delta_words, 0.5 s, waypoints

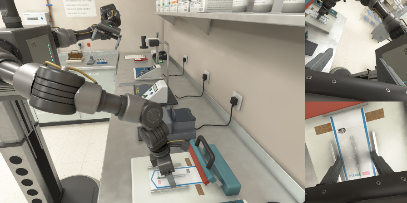R 58 539 452, 28 96 4, 13 0 -99, 72. L -249 140 944, -12 51 -85, -92 -38 -10, 110. Camera 608, -1 46 89, 100 1 0

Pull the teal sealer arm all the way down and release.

R right 8 up 63 away 2 tipaway 6 cw 17 tipright 2 L right 0
